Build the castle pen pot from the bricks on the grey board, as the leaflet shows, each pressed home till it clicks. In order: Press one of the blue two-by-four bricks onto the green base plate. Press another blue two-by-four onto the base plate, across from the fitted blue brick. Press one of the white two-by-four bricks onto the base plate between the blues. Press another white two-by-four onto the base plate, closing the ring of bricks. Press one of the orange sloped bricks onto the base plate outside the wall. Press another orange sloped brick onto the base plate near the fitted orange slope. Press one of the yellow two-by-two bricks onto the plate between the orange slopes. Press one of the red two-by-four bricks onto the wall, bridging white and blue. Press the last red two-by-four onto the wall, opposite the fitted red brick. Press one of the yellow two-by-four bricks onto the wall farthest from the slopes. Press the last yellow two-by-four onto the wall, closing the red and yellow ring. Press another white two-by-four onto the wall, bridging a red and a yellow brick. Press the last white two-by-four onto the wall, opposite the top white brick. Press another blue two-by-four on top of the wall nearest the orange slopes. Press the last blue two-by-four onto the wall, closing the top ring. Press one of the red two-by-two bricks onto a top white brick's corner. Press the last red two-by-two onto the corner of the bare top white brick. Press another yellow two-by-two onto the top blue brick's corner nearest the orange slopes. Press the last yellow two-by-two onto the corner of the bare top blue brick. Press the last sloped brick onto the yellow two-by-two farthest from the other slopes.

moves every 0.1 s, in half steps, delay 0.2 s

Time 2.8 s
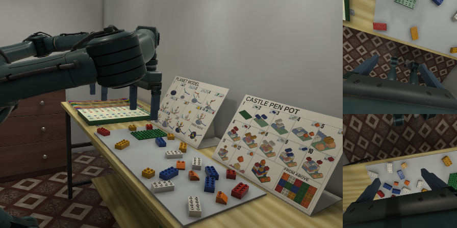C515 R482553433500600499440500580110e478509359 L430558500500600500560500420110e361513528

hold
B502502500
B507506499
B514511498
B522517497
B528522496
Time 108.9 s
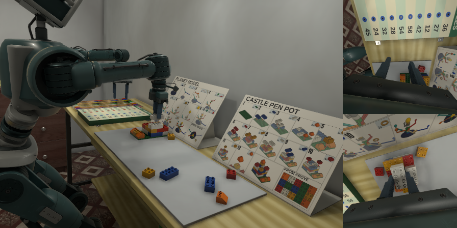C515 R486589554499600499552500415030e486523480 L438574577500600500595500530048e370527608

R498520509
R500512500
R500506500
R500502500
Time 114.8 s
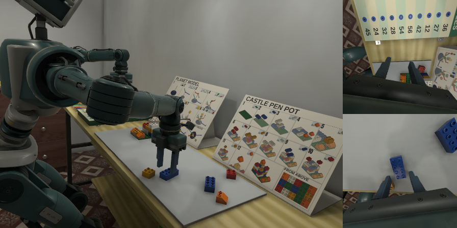C515 R502602443499600500576501435048e471532376 L438574577500600500595500530048e369527608

R500530500
R500520500
hold
hold
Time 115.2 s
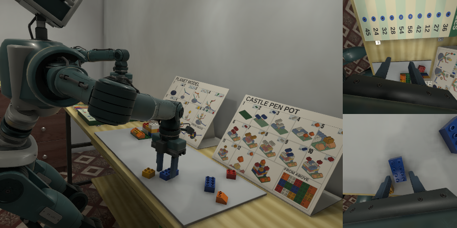C515 R502607443499600500576501435048e473532377 L438574577500600500595500530048e369527608

R500500500
hold
R500500500500500500460
R500500500500500500460
R500500500500500500460
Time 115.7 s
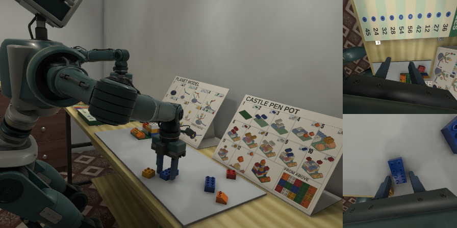C515 R502608443499600500576501435044e473532377 L438574577500600500595500530048e369527608

R500500500500500500464
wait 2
R500498500
R500482500
R499462502
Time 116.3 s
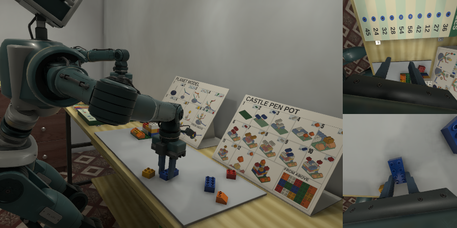C515 R502608443499600500576501435030e473532377 L438574577500600500595500530048e369527608

R498438509500498500500
R496424517500494500500
R491424544500484500500
R483436569500476500500e545472543 Le498500499
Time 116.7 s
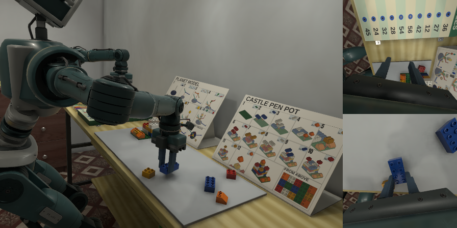C515 R502595444499600500577501436030e472531377 L438574577500600500595500530048e369527608

R480460589500468500500e560464566
R477482599500464500500
R475496605500462500500
R475500605502464501500
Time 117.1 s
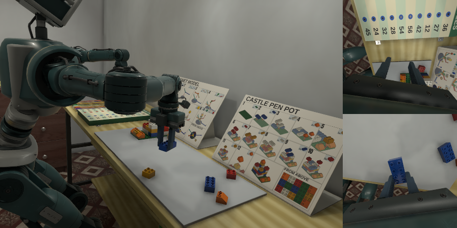C515 R498586462499600499589500455030e483525389 L438574577500600500595500530048e370527608

R475500605502464501500
R476500604502464501500e541480602
R476500604500462500500e534484604
R475500605501462498500e526488605
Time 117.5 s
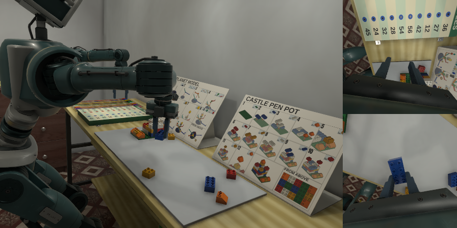C515 R493586482499600499597501477030e495520411 L438574577500600500595500530048e370527608

R475500605503462500500e516492608
R476500604502462501500
R476500604500462500500 L500500500
R476500604501464498500
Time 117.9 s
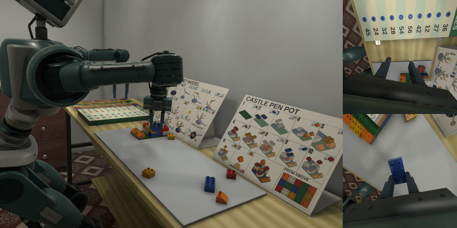C515 R488586504499600499600501506030e499518434 L438574577500600500595500530048e370527608

R476500604503464500500
R475502601503464500500
R479502591501468498500
R484504574500474500500
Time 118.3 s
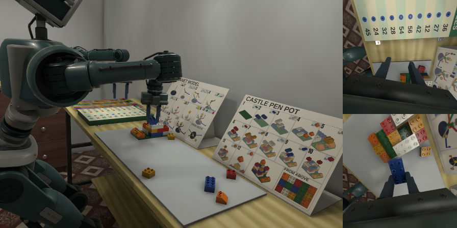C515 R483586527499600499594501533030e496520457 L438574577500600500595500530048e370527608

R488506557500480500500
R492510542501486498500
R496512525503490500500
R498512512
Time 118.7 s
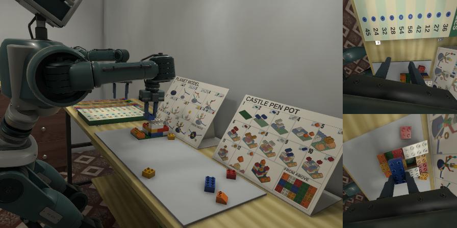C515 R479587542499600499587501550030e492522470 L438574577500600500595500530048e370527608

R500508503
R500504500
R500502500
hold
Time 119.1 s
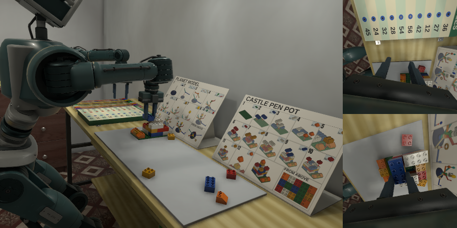C515 R479590544499600500585501553030e491523471 L438574577500600500595500530048e370527608

hold
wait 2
R500506500
R502512501498498499500
R502518501
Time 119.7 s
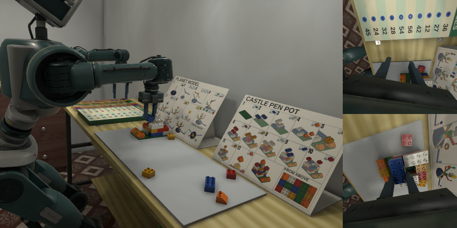C515 R479590544499600500585501552030e491524471 L438574577500600500595500530048e370527608

R501518498
R504518498
R506518499
R504516501
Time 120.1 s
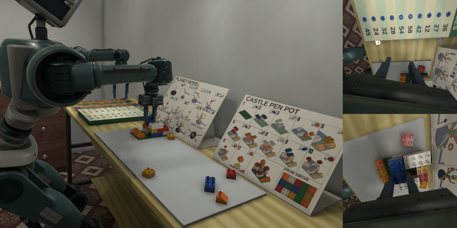C515 R480594544500600499585501553030e491526472 L438574577500600500595500530048e370527608

R500512500
R498518499
R498528499498500499500
R498538499494500498500
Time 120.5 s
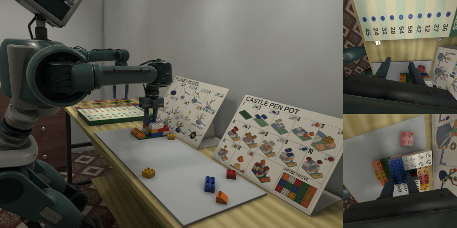C515 R480596544500600500585500553030e491527472 L438574577500600500595500530048e370527608

R500544497491500498500
R498544496496500499500e495510509
R498542496498500499500e500512500
R498524496500500500500e503510497
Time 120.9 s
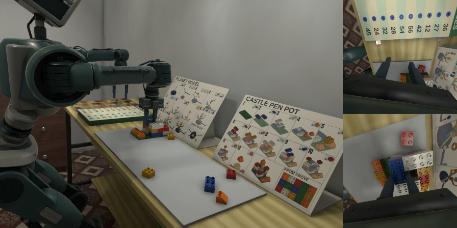C515 R480597544500600499585501553030e491527473 L437574577500600500595500530048e370527608

R498506499e501502498
R498502499e501496496
hold
hold
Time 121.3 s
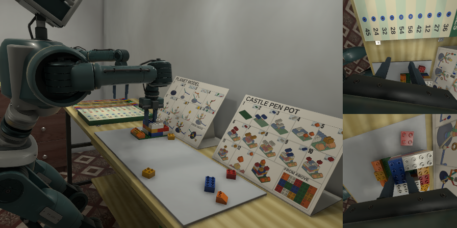C515 R480597544500600499585501553030e491526472 L438574577500600500595500530048e369527608

hold
R498502499502500501518
hold
hold
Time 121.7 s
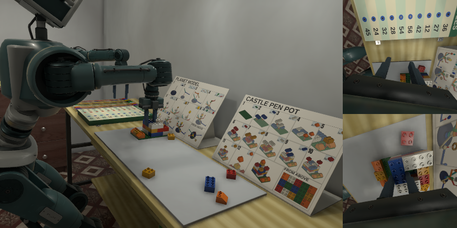C515 R480597544500600499585501553035e491526472 L438574577500600500595500530048e370527608

hold
R502496501
R502482501
R504464495
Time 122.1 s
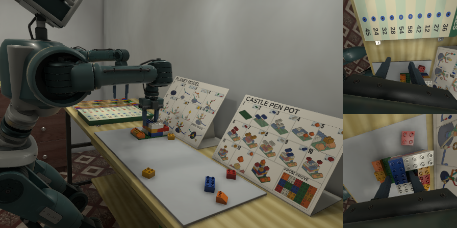C515 R480596544499600499585501553048e491526472 L438574577500600500595500530048e370527608

R515460471500506500500
R529466444497512500500
R544480423499516502500
R551492410500518500500
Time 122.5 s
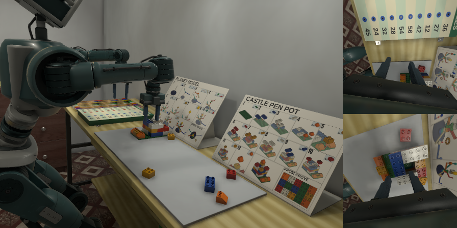C515 R483589538500600499587501550048e494522465 L438574577500600500595500530048e370527608

R555498403500518500500
R554500405500518500500
R554500405497518500500
R552500403497518500500e503496407
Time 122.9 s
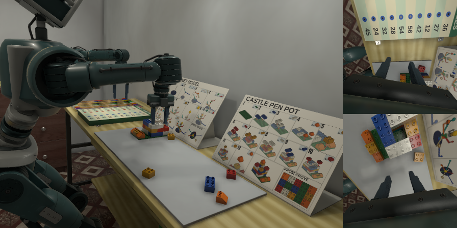C515 R496588516499600500593501536048e499521444 L438574577500600500595500530048e369527608

R552500403500520500500e497498405
R554500405500520500500e491500408
R555500403500518500500
R554500405498518499500
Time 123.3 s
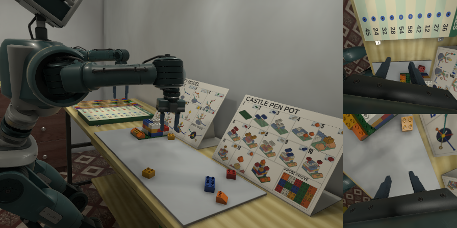C515 R507588495499600500597501522048e498521424 L438574577500600500595500530048e369527608

R554500405497518500500
R554500405499518502500
R554500405500520500500
R554500405498520499500
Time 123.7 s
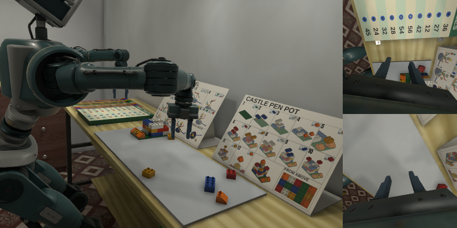C515 R518588475499600499600501509048e494523407 L438574577500600500595500530048e369527608

R554500405498518499500
R552502406500518500500e472504452
R551506405500518500500e474504459
R550510409498518499500e478508467
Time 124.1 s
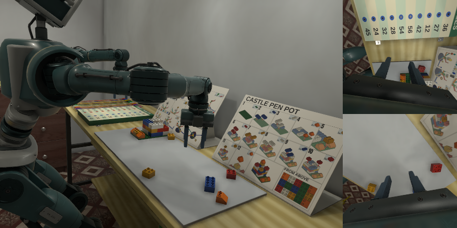C515 R529588454499600500600501494048e487525394 L438574577500600500595500530048e369527608

R544526423498516499500e485510477
R533540439500512500500
R520548462500508500500
R511548480
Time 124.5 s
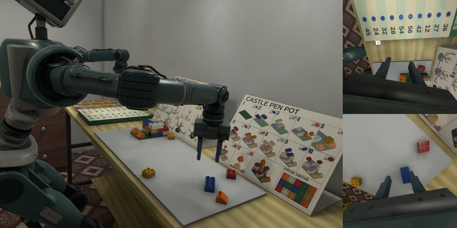C515 R537593440499600500599501485048e484527389 L438574577500600500595500530048e369527608

R505536494
R501524498
R500512500
hold
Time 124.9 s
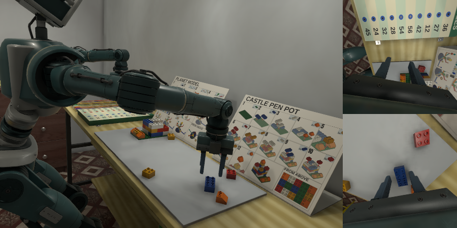C515 R539601437499600500599501483048e484529389 L438574577500600500595500530048e369527608

hold
R500516500
R500532500
R500532500
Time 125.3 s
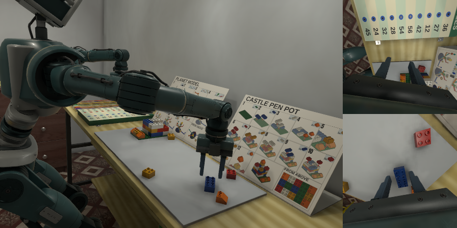C515 R539603437499600500599501483048e484529390 L438574577500600500595500530048e370527608

R502520501
hold
R500502500
hold
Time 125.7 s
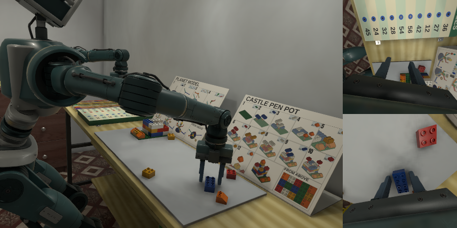C515 R539608437499600499599501483048e485530391 L438574577500600500595500530048e370527608

hold
R500500500500502500460
R500500500500502500460
R500500500500500500460
R500500500500500500462
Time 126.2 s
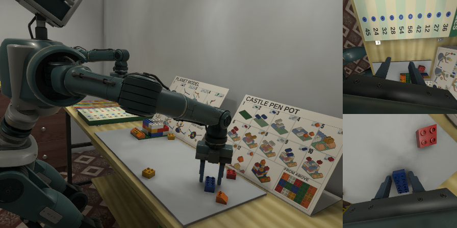C515 R539608437499600500598501482033e485530391 L438574577500600500595500530048e370527608

hold
hold
R499490502 L502506494
R499474502 L507514485
R498452506 L514526473
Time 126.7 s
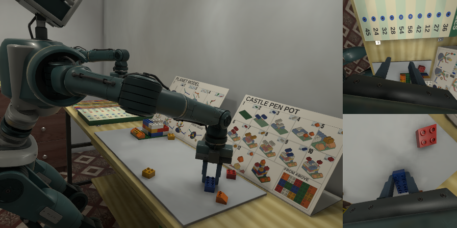C515 R539608437499600499598501482030e485530390 L438574577500600500595500530048e370527608

R494432513500498500500 L520536459
R489424530500494500500 L521546455
R480428551500490500500 L519554457
R471446571499486502500e517478527 L519548457
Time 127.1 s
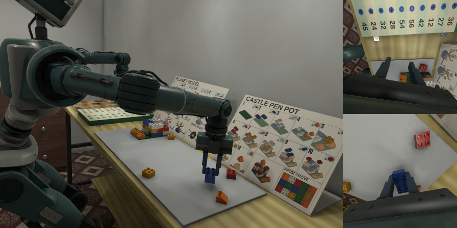C515 R538596439499600500599501484030e484528389 L441581570500600500595500530048e377530607

R466468588500484500500e524480537 L523530449
R464488596500484500500e526482544 L522520453
R462498598500482500500 L518522465
R461500600502482501500 L511526480
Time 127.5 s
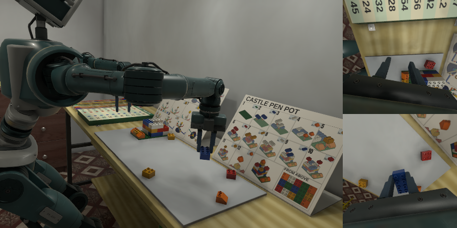C515 R532586455500600499600500494030e488524397 L446589560500600500596500530048e386534604

R462500598502482501500 L503522493e508502496
R462500595500482500500 L501512498e499496502
R462500598500482500500 L500504500
R462502598502484501500
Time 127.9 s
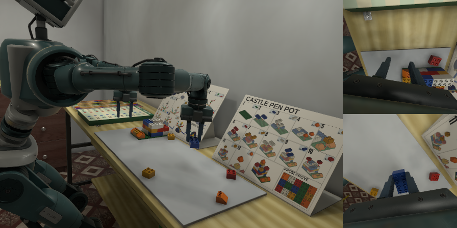C515 R524586476499600499600501507030e495522410 L447594556500600500595500530048e388535603

R462500598502482501500
R464500596500482500500
R462500598501482498500e508494586
R462500595501482498500e502494587
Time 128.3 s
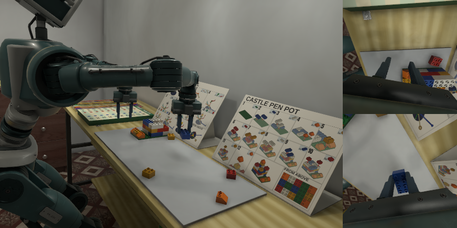C515 R514586500499600499597501522030e499521428 L447594556500600500595500530048e388535603

R462498595500482500500e497498590
R462500598500482500500e490498595
R462500598502482501500
R464500596503484500500
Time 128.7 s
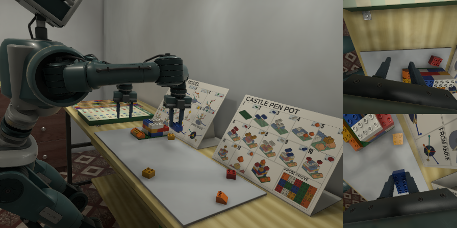C515 R507586518499600498594501533030e498520448 L447594556500600500595500530048e388535603

R462502598501482498500
R465502592501484498500
R469504580500486500500
R477506561500488500500
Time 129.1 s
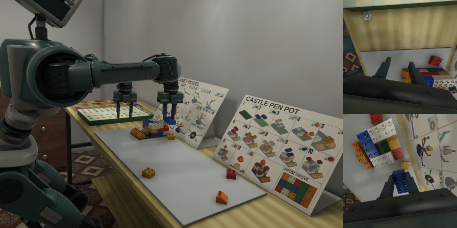C515 R498586542499600499588501547030e493522468 L447594556500600500595500530048e388535603

R482508545501492498500
R489510530503494500500
R495512516
R498510506
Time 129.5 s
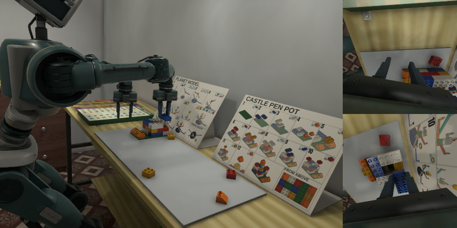C515 R494588552499600499585501553030e487525478 L447594556500600500595500530048e388535603

R500506500
R500504500
hold
R500500500
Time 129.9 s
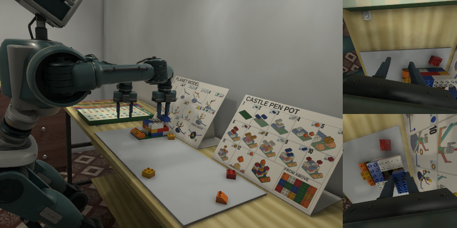C515 R494590553499600500585501553030e487526479 L447594556500600500595500530048e388535603

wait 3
R500512500
R498524499498500499500
R494526501
R493520502
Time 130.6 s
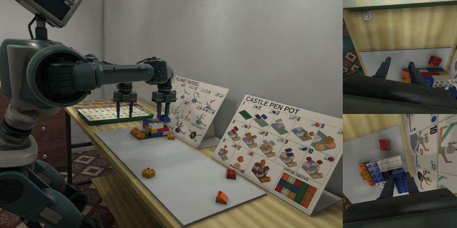C515 R494591553499600499585501553030e487527479 L447594556500600500595500530048e388535603

R494516501
R498514499
R500518500502500501500
R502526501
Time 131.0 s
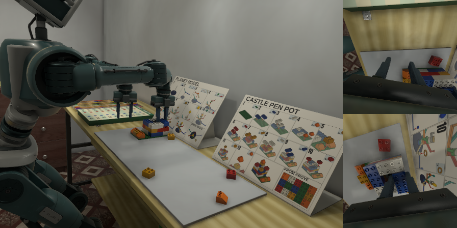C515 R493596553500600499585501553030e487529480 L447594556500600500595500530048e388535603

R502538501505500504500
R502544501
R500542500
R500540500500500500500
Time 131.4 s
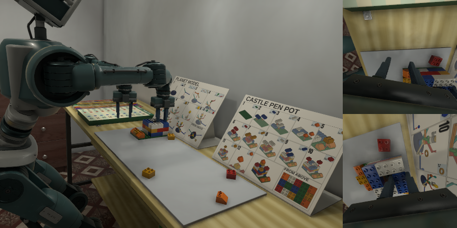C515 R493597553499600500585501553030e486529480 L447594556500600500595500530048e388535603

R500522500
R503504500498500499500
R503500500
R501500498
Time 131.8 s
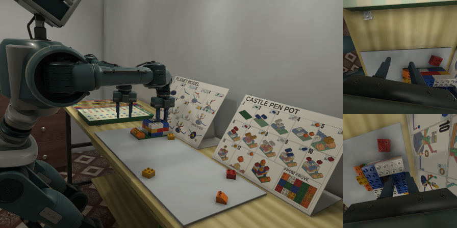C515 R493597553499600500585501553030e487529480 L447594556500600500595500530048e388535603

hold
hold
R500500500500500500518
hold
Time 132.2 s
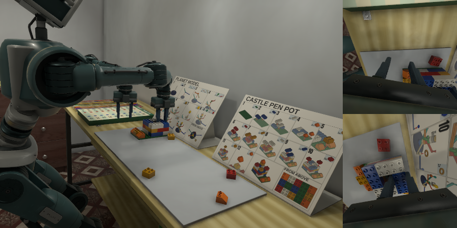C515 R493597553500600499585501553030e487529480 L447594556500600500595500530048e388535603

hold
hold
R500498500
R500482500
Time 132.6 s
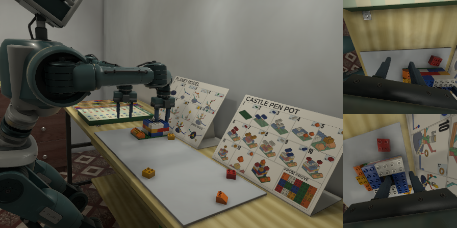C515 R493597553499600499585501553048e487529480 L447594556500600500595500530048e388535603

R504466495500498500500 L502502501
R518460474500492500500 L513504506
R534466448500488500500 L530506511
R550478425499484502500 L547510518
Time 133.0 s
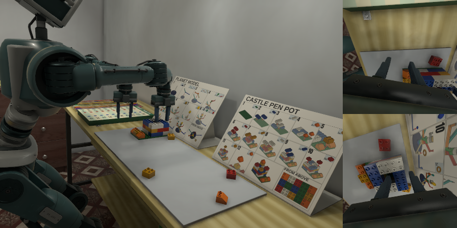C515 R494592552500600499584501554048e488526477 L448594557500600500595500530048e389535603

R556492414499480502500 L561514523
R560498410500478500500 L571516526
R560500410500478500500 L574514526501500498500
R560500410498478499500e520494421 L571510526
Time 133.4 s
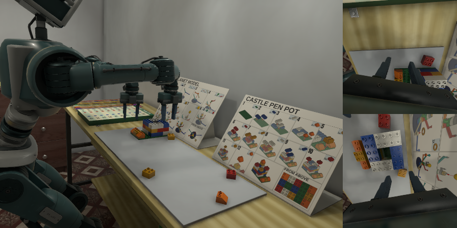C515 R506588534500600500575501566048e496524460 L461597561500600500595500530048e396537600

R561500411497478500500e513494423 L564508526
R560500412499478502500e509498425 L551508520
R561502408500478500500 L540510514
R560500410500478500500 L524512509
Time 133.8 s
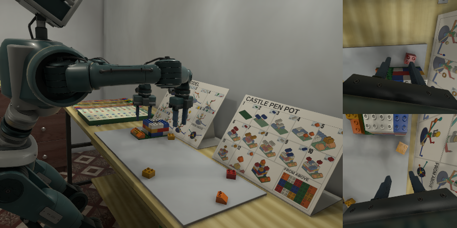C515 R519588514499600499563501578048e499523443 L474599567500600500595500530048e404538594

R559500411500478500500 L510514503
R557500413499478502500
R560500410497478500500 L500504500
R560500410498478499500
